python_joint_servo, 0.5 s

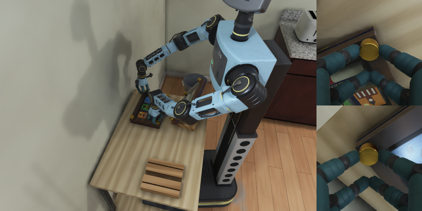R joints 39 42 -63 57 66 -60 -116, 495 -360 62, 4 4 -100, -62 79 0, 19, tips 18 -18 130, 19 17 131, -19 6 127, -19 -6 127. L joints 45 -10 -88 48 -133 66 113, 405 -90 62, 4 -3 -100, 68 74 1, 19, tips 19 18 130, 19 -18 131, -19 -5 127, -19 7 127. Torso joints 889. Base. Camera 386 748 1089, 0 -68 -73, -100 2 -2
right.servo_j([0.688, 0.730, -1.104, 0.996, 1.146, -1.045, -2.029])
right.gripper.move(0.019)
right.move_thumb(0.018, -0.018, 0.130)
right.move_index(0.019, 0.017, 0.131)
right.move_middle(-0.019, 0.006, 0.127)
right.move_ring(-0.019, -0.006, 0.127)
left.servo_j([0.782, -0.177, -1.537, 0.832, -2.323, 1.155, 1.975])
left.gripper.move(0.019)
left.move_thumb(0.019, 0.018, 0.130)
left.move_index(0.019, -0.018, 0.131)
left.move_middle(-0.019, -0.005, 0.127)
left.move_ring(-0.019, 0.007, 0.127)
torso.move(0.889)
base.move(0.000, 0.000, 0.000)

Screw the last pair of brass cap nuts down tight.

right.servo_j([0.622, 0.711, -0.957, 0.984, 0.996, -1.099, -0.644])
right.gripper.move(0.005)
right.move_thumb(0.018, -0.008, 0.127)
right.move_index(0.019, 0.001, 0.125)
right.move_middle(-0.019, 0.003, 0.126)
right.move_ring(-0.019, -0.004, 0.126)
left.servo_j([0.860, -0.159, -1.704, 0.886, -2.108, 1.121, 0.644])
left.gripper.move(0.005)
left.move_thumb(0.018, 0.011, 0.129)
left.move_index(0.019, -0.006, 0.127)
left.move_ring(-0.019, 0.006, 0.127)
